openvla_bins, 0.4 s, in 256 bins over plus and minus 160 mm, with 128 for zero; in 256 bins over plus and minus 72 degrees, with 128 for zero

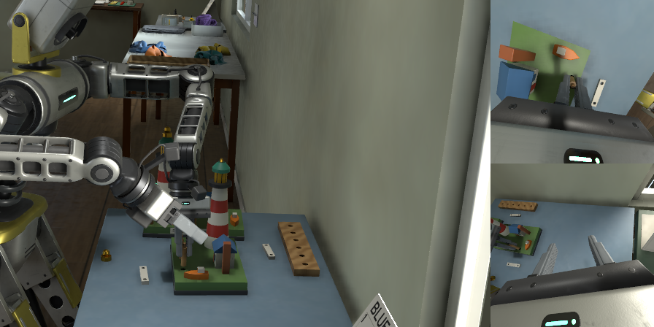R -94 113 1303, 63 56 53, 47 27 -84, 60. L -135 193 1666, 0 100 2, -97 1 -24, 11. Base. Camera 728, 6 -96 -28

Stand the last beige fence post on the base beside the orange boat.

128 128 128 128 128 128 139 128 135 130 128 128 128 1 128 128 128
